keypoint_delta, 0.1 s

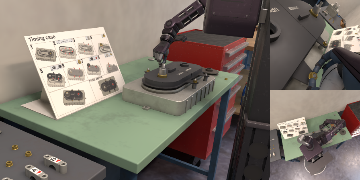R 154 365 1427, -2 100 -2, -52 -3 -85, 5, tips 15 25 91, 16 49 92, 6 37 53, -9 36 47, -18 35 43. Base. Camera 455, 2 33 94, 100 -7 0

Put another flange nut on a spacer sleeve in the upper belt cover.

R500500500503501504498501496t500499500i500501500m500500500r500500500l501499501 B500500500
